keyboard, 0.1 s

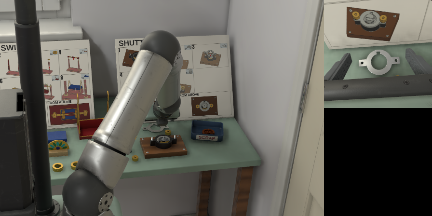R 18 954 1611, -15 70 70, 98 0 21, 104. Camera 995, 2 49 87, 100 -4 0

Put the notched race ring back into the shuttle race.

> a1 f6
